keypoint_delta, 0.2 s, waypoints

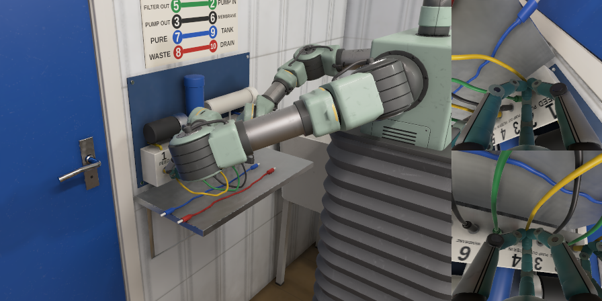R -56 537 1214, -56 71 42, -74 -21 -64, 0, tips 0 -9 147, 7 3 146, -4 3 145. L -150 541 1106, -40 81 43, -80 -8 -59, 0, tips 0 9 147, 3 -5 144, -7 -4 145. Base. Camera 628, 0 39 92, 100 1 0

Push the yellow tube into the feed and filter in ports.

R504502498511502512488495492t500520488i476487482m519489485 L505500498487498491508501506t500481488i483513486m521512484 B500500500
